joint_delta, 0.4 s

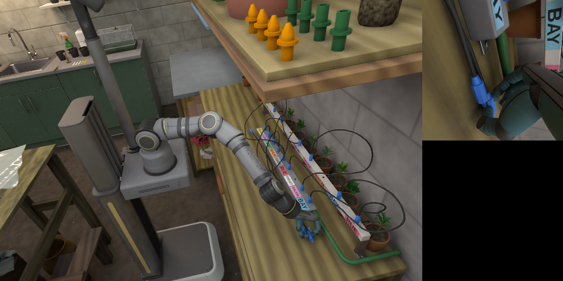R joints 13 76 -51 67 -69 -31 62, 543 -427 3, 0 -53 -85, 100 0 0, 3, tips 15 27 90, 15 49 91, 5 36 62. Torso joints 574. Base. Camera 238 -866 814, 5 80 -60, 98 -16 -13

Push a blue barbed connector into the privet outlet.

R495440500542470472572497t501514493i503487493m500500496 B500500500
